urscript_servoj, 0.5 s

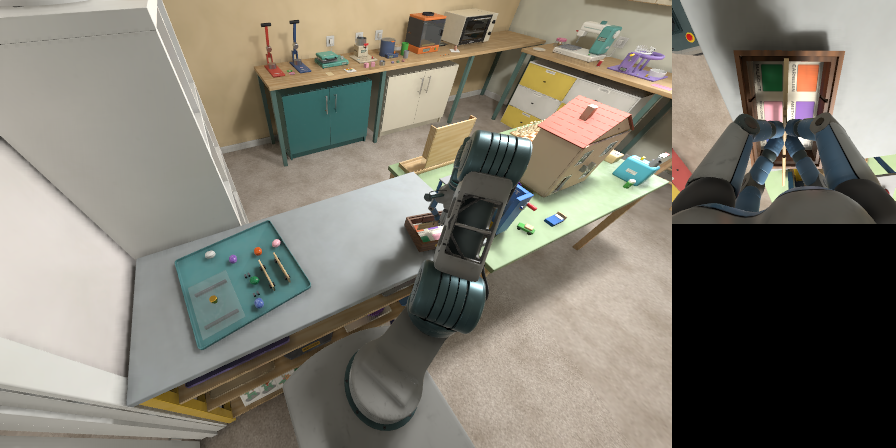R joints 69 -21 36 92 2 51 7, 404 -486 885, -1 -2 -100, 55 -83 2, 6, tips 0 -11 156, 14 0 156, 0 14 156, -12 0 156. Torso joints 595. Base. Head -25 49. Camera 11 130 1564, 60 -28 -75, -43 -91 0
servoj([1.2022, -0.3598, 0.6369, 1.6007, 0.0344, 0.8899, 0.1170])
rq_move(246)
set_thumb([0.000, -0.011, 0.156])
set_index([0.014, 0.000, 0.156])
set_middle([0.000, 0.014, 0.156])
set_ring([-0.012, 0.000, 0.156])
set_torso([0.595])
set_base([0.000, 0.000, 0.0000])
set_head([-0.4394, 0.8489])

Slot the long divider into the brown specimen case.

servoj([1.1999, -0.3538, 0.6672, 1.5901, 0.0249, 0.8790, 0.1082])
rq_move(255)
set_thumb([-0.001, 0.007, 0.145])
set_index([-0.011, 0.001, 0.140])
set_middle([-0.003, -0.008, 0.142])
set_ring([0.008, 0.001, 0.144])
